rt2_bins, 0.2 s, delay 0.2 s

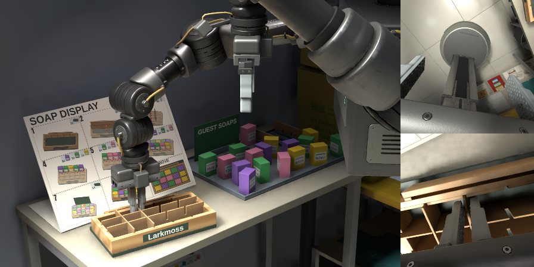R 594 -187 52, 1 -1 -100, -81 -58 0, 10. L 313 51 428, 0 0 -100, 0 -100 0, 110. Base. Camera 259 1253 821, 11 -92 -36, -99 -11 -2

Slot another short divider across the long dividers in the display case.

0 128 128 134 128 128 128 209 128 128 128 128 128 128 0 128 128 128
